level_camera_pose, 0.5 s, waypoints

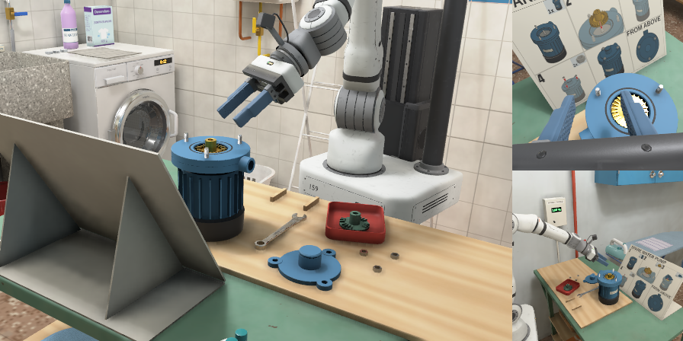R -32 247 933, -70 60 -39, -49 0 87, 52. Base. Camera 493, 1 35 94, 100 -3 0
R492562483430560461451500587052 B500500500

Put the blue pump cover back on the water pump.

R516564463440559446433500574052
